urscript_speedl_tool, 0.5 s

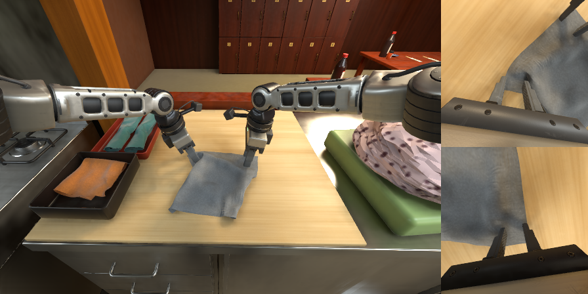R 85 402 427, -14 99 1, 10 0 100, 34. L -88 401 445, 31 94 14, 42 0 -91, 34. Base. Head 0 40. Camera 417, 0 64 77, 100 0 0

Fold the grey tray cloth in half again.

speedl(in_tool([0.000, 0.000, 0.000, 0.00, 0.00, 0.00]), a=5) # right
rq_move(176) # right
speedl(in_tool([-0.004, -0.005, 0.000, -0.06, 0.01, 0.19]), a=5) # left
rq_move(176) # left
set_base([0.000, 0.000, 0.000])
set_head([0.00, 0.00])
